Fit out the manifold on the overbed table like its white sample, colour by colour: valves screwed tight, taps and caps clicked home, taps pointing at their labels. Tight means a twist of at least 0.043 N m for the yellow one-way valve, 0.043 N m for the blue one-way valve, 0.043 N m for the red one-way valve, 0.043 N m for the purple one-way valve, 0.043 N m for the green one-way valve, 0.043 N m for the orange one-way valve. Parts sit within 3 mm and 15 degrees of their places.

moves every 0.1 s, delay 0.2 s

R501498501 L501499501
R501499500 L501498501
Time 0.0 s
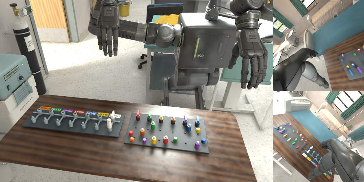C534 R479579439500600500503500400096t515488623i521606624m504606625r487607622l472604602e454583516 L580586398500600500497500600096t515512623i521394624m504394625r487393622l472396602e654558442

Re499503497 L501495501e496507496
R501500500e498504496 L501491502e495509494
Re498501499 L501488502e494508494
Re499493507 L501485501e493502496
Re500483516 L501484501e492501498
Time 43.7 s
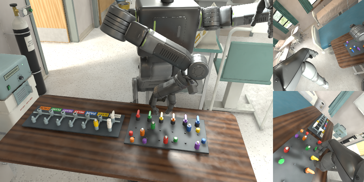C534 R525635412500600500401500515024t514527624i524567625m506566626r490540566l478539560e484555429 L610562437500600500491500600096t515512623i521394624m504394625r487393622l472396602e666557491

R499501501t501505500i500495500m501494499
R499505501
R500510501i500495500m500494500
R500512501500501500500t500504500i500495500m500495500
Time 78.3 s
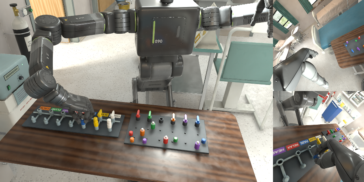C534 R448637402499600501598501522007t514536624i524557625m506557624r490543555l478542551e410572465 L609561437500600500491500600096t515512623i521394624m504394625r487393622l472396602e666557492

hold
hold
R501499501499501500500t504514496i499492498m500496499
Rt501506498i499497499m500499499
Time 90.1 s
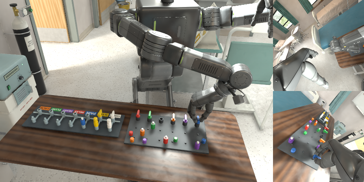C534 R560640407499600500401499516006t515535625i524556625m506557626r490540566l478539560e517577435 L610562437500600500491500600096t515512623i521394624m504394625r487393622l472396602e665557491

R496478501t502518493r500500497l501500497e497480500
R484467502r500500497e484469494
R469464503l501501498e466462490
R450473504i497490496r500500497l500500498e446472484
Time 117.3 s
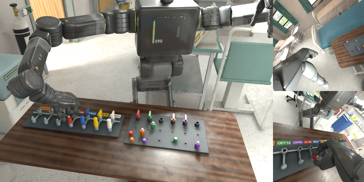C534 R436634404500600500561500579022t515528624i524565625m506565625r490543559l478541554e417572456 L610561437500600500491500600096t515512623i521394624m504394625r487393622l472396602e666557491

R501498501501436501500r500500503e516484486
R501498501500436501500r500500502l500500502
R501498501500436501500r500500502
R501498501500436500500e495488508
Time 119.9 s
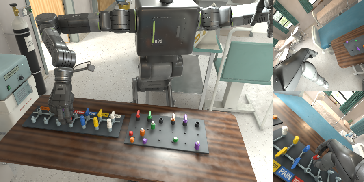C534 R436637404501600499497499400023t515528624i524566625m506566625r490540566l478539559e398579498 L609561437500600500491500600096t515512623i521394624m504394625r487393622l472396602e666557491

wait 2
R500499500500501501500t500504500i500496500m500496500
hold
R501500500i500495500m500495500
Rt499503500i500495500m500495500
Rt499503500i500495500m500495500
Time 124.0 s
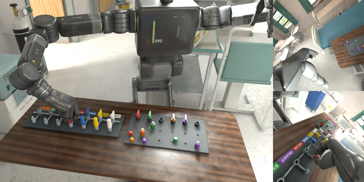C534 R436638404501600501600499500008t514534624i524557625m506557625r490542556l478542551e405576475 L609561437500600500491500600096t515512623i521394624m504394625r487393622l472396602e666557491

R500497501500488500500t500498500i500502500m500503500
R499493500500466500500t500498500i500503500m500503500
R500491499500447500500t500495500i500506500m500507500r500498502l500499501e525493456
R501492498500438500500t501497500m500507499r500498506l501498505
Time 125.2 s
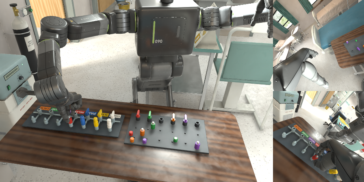C534 R436634404500600500482500598023t515528624i524565626m506566625r490540564l479538558e422569450 L610562437500600500491500600096t515512623i521394624m504394625r487393622l472396602e666557491

R501499501500436500500l500501501
R501500502500436500500
R500499502500437500500
R500498501500436500500
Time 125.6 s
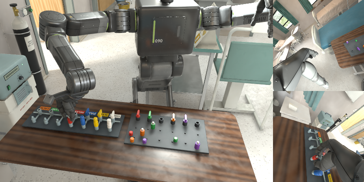C534 R436635404500600500414500552023t515528624i524565626m506566625r490540566l478539559e418565455 L610562437500600500491500600096t515512623i521394624m504394625r487393622l472396602e666557492

R500499502500436500500
R500499502500437500500
R500500502500437500500
R499501501500437500500
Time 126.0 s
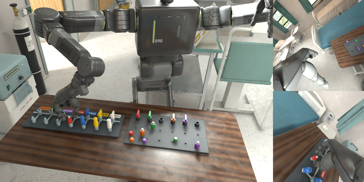C534 R436634404500600500405500469023t515528624i524565626m506566625r490540566l478539559e407568471 L610562437500600500491500600096t515512623i521394624m504394625r487393622l472396602e666557492

R499504500499438500500
R498505499499443500500
R499507499499449500500
R499504498499466499500
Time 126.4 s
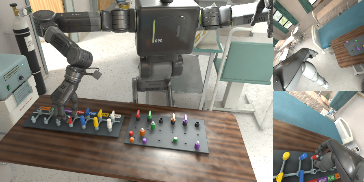C534 R436635405500600501450500413023t515528624i524565626m506566625r490540566l478539559e400574488 L609561437500600500491500600096t515512623i521394624m504394625r487393622l472396602e666557492

R499502498499485499500
R499500499
hold
hold
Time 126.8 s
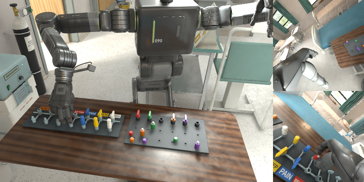C534 R436637404500600499497499400023t515528624i524565626m506566625r490540566l478539559e398579498 L609561437500600500490500600096t515512623i521394624m504394625r487393622l472396602e666557492

Rt500504500i500494500m500495500
R501500500501501500500
Rt500504500i500494500m500495500
R501500499500500500500t500504500i500494500m500495500
Rt500504500i500494500m500495500
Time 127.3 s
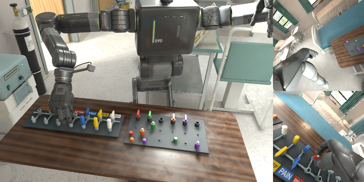C534 R436637404500600499496499400016t515531624i524561626m506563625r490540566l478539559e398579498 L609561437500600500491500600096t515512623i521394624m504394625r487393622l472396602e666557492

R500500500500503500500t500499500i500493500m500495500
R500500500500519500500t500501500i499497499m500499500
R500500500501536500500t501509498i498494498m500497498
R500500500501549500500t502517495i497492496m499493496r500500497l501500497
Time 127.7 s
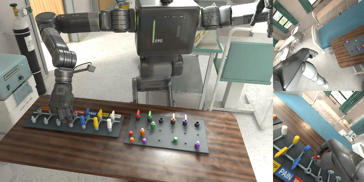C534 R436637404500600499495499400010t515532625i525556627m506558626r490540566l478539559e398579497 L610561437500600500491500600096t515512623i521394624m504394625r487393622l472396602e666557492

R500500500500557500500t503521492i497489495m499490495
R500500500500561501500i497488495r500500497
R500499500500564501500t502520493i497487495r500500497l501501498e524484439
R500499500500564501500l501501498
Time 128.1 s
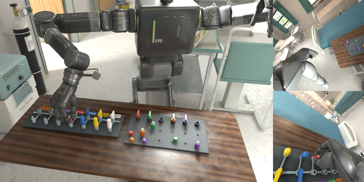C534 R436638404501600500434500425007t515535624i524556626m506557625r490540563l479539557e403573480 L610561437500600500490500600096t515512623i521394624m504394625r487393622l472396602e666557492

R500499500500565501500r500500497l500500498e530490448
R500499500500564500500r500501497l500500498
R500499501500564500500e526498465
R500500501500563500500r500501498l500501498e524496471
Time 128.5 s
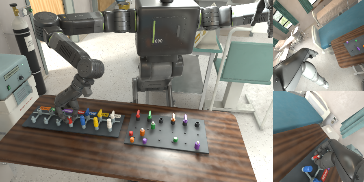C534 R436638404500600500400500501007t514534624i524555626m506556625r490540560l479540554e413570460 L610562437500600500491500600096t515512623i521394624m504394625r487393622l472396602e666557491

R500500501501563500500e522494476
R500499501500564500500e517497482
R500499501500563500500r500501498l500501499
R500499501500564500500
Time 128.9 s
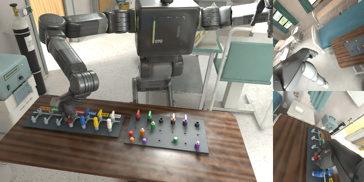C534 R436638404499600500427500568007t514534624i524556626m506556625r490541558l478541552e420568452 L610561437500600500491500600096t515512623i521394624m504394625r487393622l472396602e666557491

R501499501500563499500e497509501
R501499501499564500500r500502499
R501499501499563500500
R501499501500564500500
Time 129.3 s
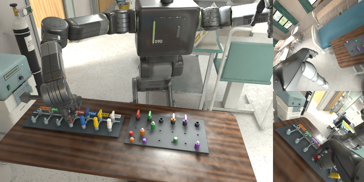C534 R436638404500600501513499599007t514535624i524555626m506557625r490542556l478542551e421571451 L609561437500600500491500600096t515512623i521394624m504394625r487393622l472396602e666557491

R501499500500564500500
R502499500500564500500t508519493i498490496m500489495
R502499499499564500500
R502498499499553500500t513519494i498493497m499487494
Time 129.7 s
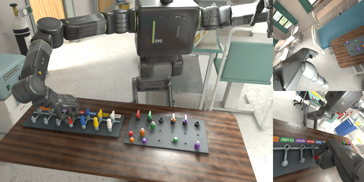C534 R435638405499600501583500556005t508536623i523552625m506559625r490543555l478542551e411574463 L609561437500600500491500600096t515512623i521394624m504394625r487393622l472396602e666557491

R502498498499531500500
R502498498499511500500t517517494i499497499m499484493
hold
Rt518517494
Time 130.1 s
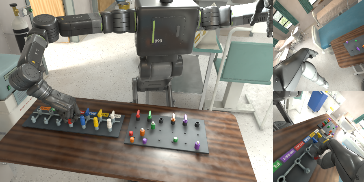C534 R435638405500600501600500501000t505538622i523548624m505559626r490543555l478542551e405575474 L609561438500600500490500600096t515512623i521394624m504394625r487393622l472396602e666557491

Rt515514496i499498499m499487494
R502498499499500500500t505505499i499499500m499495498
R502498499499501500500t499500500i500501500m499500500
Rt500499500m500501500
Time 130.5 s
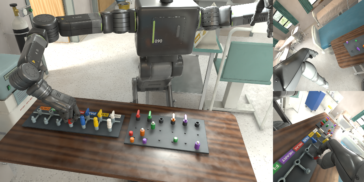C534 R436638405501600501600499500001t506538623i524548624m507559626r490543555l478542551e405575475 L609561437500600500491500600096t515512623i521394624m504394625r487393622l472396602e666557491

R502497499499499501500t501498500i500503500m500502500
R503488499499497501500t501498500i500504500m500502499
R506478499499493501500t502495500i501508501m500505499r500499501l500500501
R518472502500477500500t506490501i501516501m500507500r500498504l501498503
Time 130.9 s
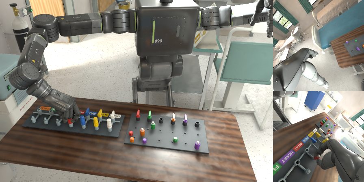C534 R436638405501600501600499499005t505536623i524550624m507562626r490543555l478542551e404575475 L609561438500600500491500600096t515512623i521394624m504394625r487393622l472396602e666557491

R532474506500458501500t507492501i500515501m500504500l500499503e517487467
R544482507500443501500t506496501i499509501r500498506l501498505e527486455
R548490508500437501500t504500501r500499504l500500503e533488451
R550497509501436500500r500500504l500500503e537491452
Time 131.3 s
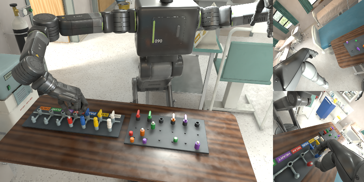C534 R446627406500600499590500544025t512527624i524567625m507567626r490541560l478540555e410571465 L609561437500600500490500600096t515512623i521394624m504394625r487393622l472396602e666557491

R550499510501436500500r500500502l500500502
R549500510501437500500t501500500r500500502
R549500509500436500500r500500502e544484463
R548499509500437500500l501500501e549473468
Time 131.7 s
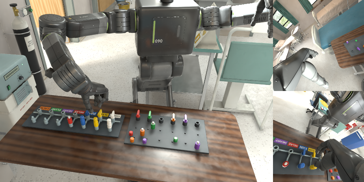C534 R465627409500600500525500597025t514527625i524567625m507567626r490541564l478540558e424568448 L610562437500600500491500600096t515512623i521394624m504394625r487393622l472396602e666557491

R548498509500437500500r500500501e553465473
R548499510500437500500e551472478
R548500510500437500500e552473483
R546504509500439499500e548479487
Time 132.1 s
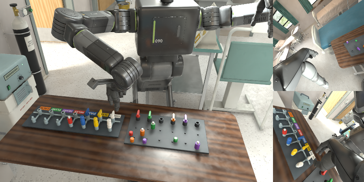C534 R484627412499600500444500583025t515527624i524566625m507567626r490541566l479540559e444557437 L610562437500600500491500600096t515512623i521394624m504394625r487393622l472396602e666557491

R542511509500443500500e542486490
R530517507500459500500
R517519504500477500500
R505514501501491499500
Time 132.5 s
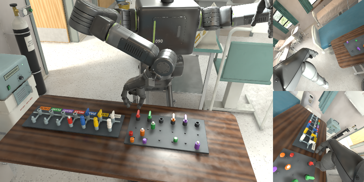C534 R500631415499600499403499523025t515527624i524566625m507567626r490541566l479540559e460551432 L610562437500600500491500600096t515512623i521394624m504394625r487393622l472396602e666557491

R500507501
hold
R499499501
hold
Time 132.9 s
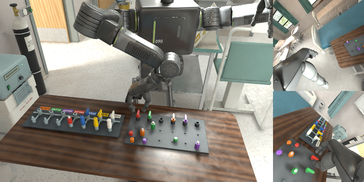C534 R502635415500600500401499515025t515527624i524566625m507567626r490541566l479540559e462553431 L610562437500600500491500600096t515512623i521394624m504394625r487393622l472396602e666557491

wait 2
R498499500
hold
R498499501
R498499501
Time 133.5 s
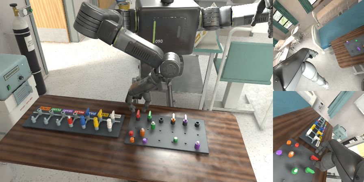C534 R502635415500600500401500515025t515527624i524566625m507567626r490541566l479540559e461554431 L610562437500600500491500600096t515512623i521394624m504394625r487393622l472396602e666557491

hold
hold
R499503501t500505500i500495500m500494500
R499508500
R499512500t500505500i500495500m500494500
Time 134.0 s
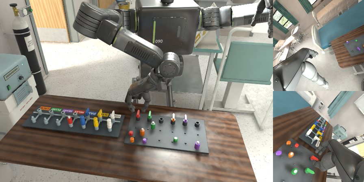C534 R501635415500600500401500515023t515528624i524565625m507566626r490541566l479540559e461554431 L610562437500600500491500600096t515512623i521394624m504394625r487393622l472396602e666557491

R499512501t500505500i500495500m500494500
R499509501t500505500i500495500m500494500
R500505501t500505500i500494500m500494500
R499502500t500505500i500494500m500494500
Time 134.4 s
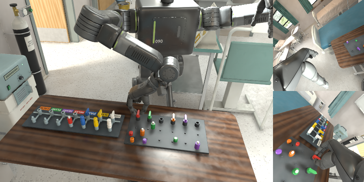C534 R501639415499600500401499515008t515535625i524558626m507557626r490541566l479540559e462556430 L610562437500600500491500600096t515512623i521394624m504394625r487393622l472396602e666557491

R499501501t500501499i500499499m500498499
Rt501509497i499496498m499496497r500500499l500500499
Rt502517494i498493497m499493496r500500497l500500497
Rt502521492i498491496m499490495
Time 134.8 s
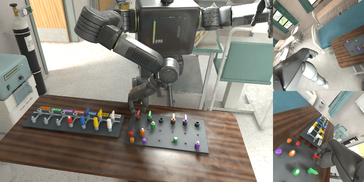C534 R501640415500600500401500515005t515536625i524556625m507555626r490541566l479540559e462557430 L610562437500600500491500600096t515512623i521394624m504394625r487393622l472396602e666557491

R499497500i498491496r500500497l501500498
R499488500i498490496r500500497l501501498
R496476501m499489495l500500498
R481467501r500500497l500500498
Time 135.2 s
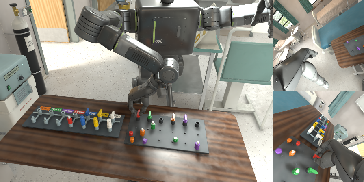C534 R501639415500600500401499515003t515537624i524556625m507555626r490541562l479540556e462556431 L610562437500600500491500600096t515512623i521394624m504394625r487393622l472396602e666557491

R463464502l500500498
R445475502r499501497l500501498
R434488503e445493528
R429498503e443499532
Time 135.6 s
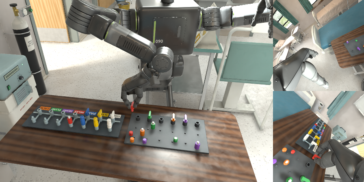C534 R490627416500600500401500515003t515537624i524555625m507555626r490541559l479540553e449549437 L610562437500600500491500600096t515512623i521394624m504394625r487393622l472396602e666557491

R429499502r500501498l500501498e445502536
R430499502
R430500502
R433503503
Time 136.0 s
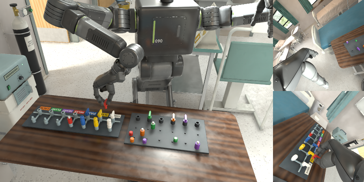C534 R466627416500600500401500515003t515537624i524555625m507555626r490542557l478542551e432549447 L610562437500600500491500600096t515512623i521394624m504394625r487393622l472396602e666557491

R439507503
R457513502499500501500
R476516500
R492512499
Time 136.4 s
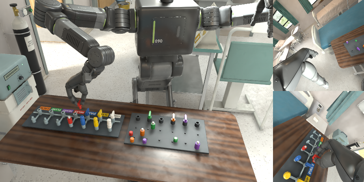C534 R440629417501600500401501515003t515537624i524555625m507555626r490542556l478542551e412557465 L609561437500600500491500600096t515512623i521394624m504394625r487393622l472396602e666557491

R498505499
hold
hold
hold
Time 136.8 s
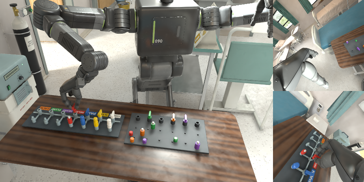C534 R438633417500600500401500515003t515537624i524555625m507555626r490542556l478542551e412559466 L610561437500600500491500600096t515512623i521394624m504394625r487393622l472396602e666557491

hold
R501499500
R502499500
hold
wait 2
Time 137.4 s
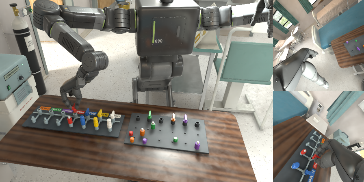C534 R438633417500600500401500515003t515537624i524555625m507555626r490542556l478542551e412559466 L610561437500600500491500600096t515512623i521394624m504394625r487393622l472396602e666557491

R500503500500498500500
R499507500500497500500
R499510500500497500500
R500510500e498510499
R500509500e498511499
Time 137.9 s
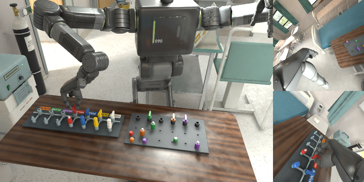C534 R438634417500600500401500513003t515537624i524555625m507555626r490542556l478542551e412559466 L610561437500600500491500600096t515512623i521394624m504394625r487393622l472396602e666557491

R500508500e499508499
R499508500e500504499
R499510500e500506498
R498513501e500507498
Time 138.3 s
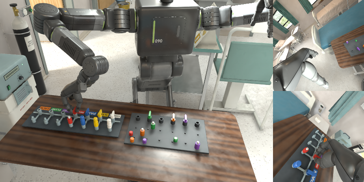C534 R438638417500600500401500512003t515537624i524555625m507554626r490542556l478542551e411563465 L610562437500600500491500600096t515512623i521394624m504394625r487393622l472396602e666557491

R497516501i498492497m499489494r500501500e501506497
Ri498491497m499490495
R498515500
hold
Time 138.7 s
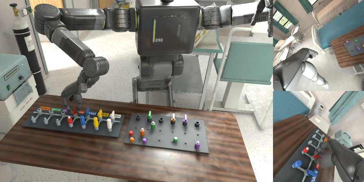C534 R437639417499600498401499512003t515537624i524555625m507554625r490542556l478542551e411564465 L610561438500600500491500600096t515512623i521394624m504394625r487393622l472396602e666557492

hold
hold
hold
R499511500t501510497i499495499m499495498
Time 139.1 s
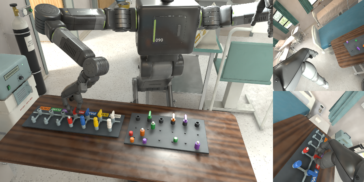C534 R437639417499600498401500512003t514537624i524555625m507554625r490543556l478542551e411564465 L610562438500600500491500600096t515512623i521394624m504394625r487393622l472396602e666557491

R499506500t500499500i500499500m500499500
R500502500i500501500m500501500
R501499500t500499500i500502500m500502500
R502497501t500499500i500503500m500502500
R501495501t500498500i500503500m500503500
R502487500t501491500i500510500m500510500r500500503l500499503
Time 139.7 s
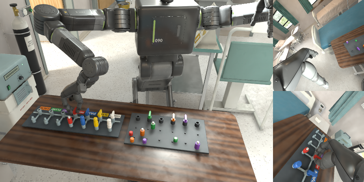C534 R437638417500600499401500512006t514535624i524556625m507556625r490543556l478542551e411564465 L610562437500600500491500600096t515512623i521394624m504394625r487393622l472396602e666557492

R505478498500499500500t501488500i500512500m500513500r500499504
R520472492500493500500t501491500r500498507l501498506
R536473485500487500500t500496500l500499504e519480480
R553481479500482500500r500501503l500500503
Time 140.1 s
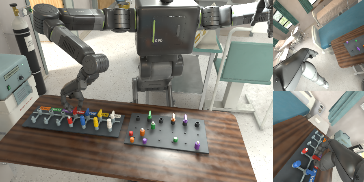C534 R439633417500600500401500511027t515525624i524567625m507567625r490542559l478541553e411561465 L610561437500600500490500600096t515512623i521394624m504394625r487393622l472396602e666557492

R560492476500480500500r500500502l500500502
R563498474500479500500m499500500r500500502
R563500474500479500500r500499502
R562500475500478500500l501500501
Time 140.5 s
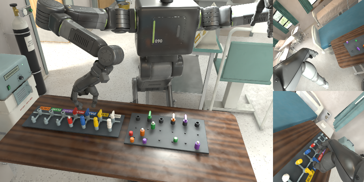C534 R459627408500600499401500487032t515523624i524570625m507570625r490541564l478540558e425554452 L610561437500600500491500600096t515512623i521394624m504394625r487393622l472396602e666557491

R562501475500478499500e544494471
R558506477500480499500e543499474
R551512480500483500500l500499501e538503478
R533518487500488500500e526510484
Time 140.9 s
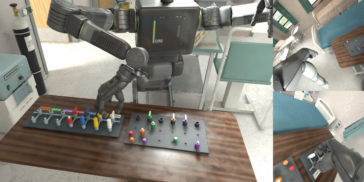C534 R480627400500600500407500463032t515523624i524570625m506570626r490540566l479540559e437553442 L610562437500600500491500600096t515512623i521394624m504394625r487393622l472396602e666557491

R516519493499494499500e514509491
R503513498499498499500
hold
R498500501
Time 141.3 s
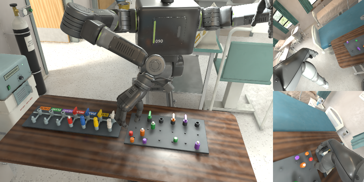C534 R495634393500600500415500447032t515523624i524570625m506570626r490540566l479539560e450556435 L610562437500600500491500600096t515512623i521394624m504394625r487393622l472396602e666557491

hold
hold
hold
hold
R498499501
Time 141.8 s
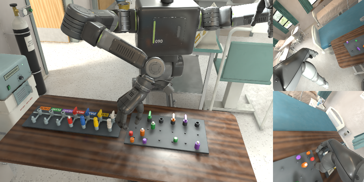C534 R495635393500600500415500447032t515523624i524570625m506570626r490540566l479539560e450556435 L610562437500600500491500600096t515512623i521394624m504394625r487393622l472396602e666557491

hold
R498499501
hold
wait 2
R499507501t500504500i500496500m500495500
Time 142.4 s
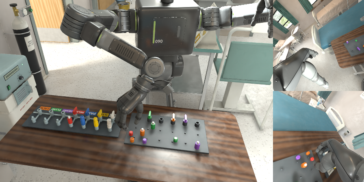C534 R494635393500600500415500447032t515523624i524570625m506570626r490540566l479539560e449556435 L610562437500600500491500600096t515512623i521394624m504394625r487393622l472396602e666557491

R499515501
R500521502t500504500i500495500m500495500
R500521501t500504500i500495500m500494500
R500517501i500495500m500495500
R499511501t500503500i500495500m500494500
